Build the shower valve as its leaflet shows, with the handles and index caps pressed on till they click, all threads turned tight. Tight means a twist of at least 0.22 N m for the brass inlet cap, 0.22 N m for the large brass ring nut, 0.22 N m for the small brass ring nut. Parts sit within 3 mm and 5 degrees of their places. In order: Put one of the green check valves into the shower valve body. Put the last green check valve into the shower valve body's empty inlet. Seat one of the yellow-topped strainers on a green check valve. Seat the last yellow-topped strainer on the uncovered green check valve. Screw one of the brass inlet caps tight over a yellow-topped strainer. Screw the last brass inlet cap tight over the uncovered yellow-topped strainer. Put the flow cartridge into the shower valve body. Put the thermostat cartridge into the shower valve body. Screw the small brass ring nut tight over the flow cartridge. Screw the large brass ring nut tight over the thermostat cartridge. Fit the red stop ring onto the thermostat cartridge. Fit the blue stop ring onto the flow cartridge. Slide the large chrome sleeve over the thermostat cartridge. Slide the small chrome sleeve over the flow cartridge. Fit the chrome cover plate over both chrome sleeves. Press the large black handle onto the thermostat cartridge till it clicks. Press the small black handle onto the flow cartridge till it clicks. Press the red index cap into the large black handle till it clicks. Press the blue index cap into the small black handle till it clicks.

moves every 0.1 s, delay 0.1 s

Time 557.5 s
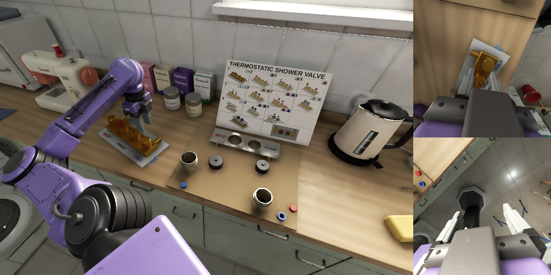C546 R595588238500600500567500426094e602546155 L444620379499600501463501407035e399592313 E547546

L572500457499497499500
L573500456
L573500456499498499500
L573500456499497499500
L573500455499497499500
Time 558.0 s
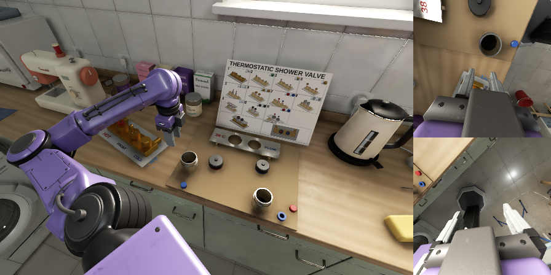C546 R595587238500600500567500426094e602546155 L474620361499600501466500406035e402585320 E547546

L573500455499497499500
L573501455499497499500
L573500455500497499500
L572500454500497499500
L572500453500497499500
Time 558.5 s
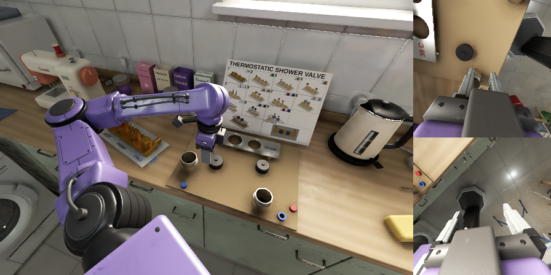C546 R595587238500600500567500426094e602546155 L504620343499600500471500404035e419575338 E547546

L572500453
L572500454500497499500
L571500454e584474513
L570502455500497498500e585480504
L569505455499497498500e582487497
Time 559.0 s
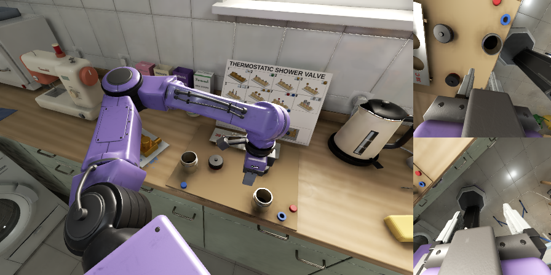C546 R595588238500600500567500426094e602546155 L534620323498600501475500403035e452562350 E547546

L562516459499497498500e575496492
L554528465e566507490
L539541474e549516492
L526546483500499498500e534523495
L514541492
